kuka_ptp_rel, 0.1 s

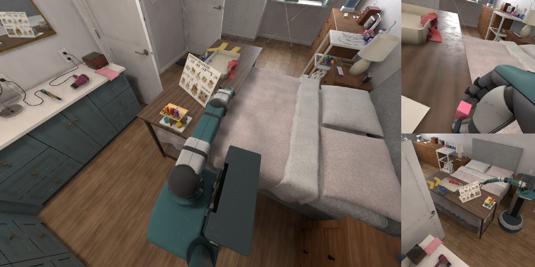R joints 92 81 39 15 42, 67 -822 887, 39 -26 -88, -56 -83 0, 30, tips 15 24 124, 21 69 126, 5 69 125. Torso joints 707. Base. Head -70 55. Camera -35 105 1648, 20 -54 -82, -94 -34 0

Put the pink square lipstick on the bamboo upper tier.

GRIP(28.1)
SET_thumb({thumb_x -0.1, thumb_y 2.2, thumb_z 0.0})
SET_index({index_x 0.0, index_y -3.5, index_z 0.0})
SET_middle({middle_x 0.0, middle_y -2.5, middle_z 0.0})
